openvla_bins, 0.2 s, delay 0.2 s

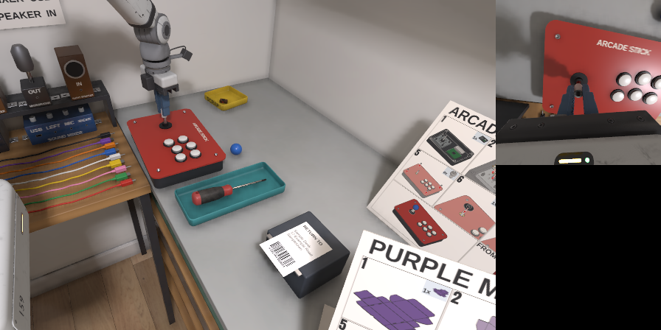R -242 -158 885, -6 76 64, 70 49 -52, 13. Base. Camera 554, 6 -77 -63

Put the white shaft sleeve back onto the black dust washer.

128 135 134 128 128 128 0 128 128 128
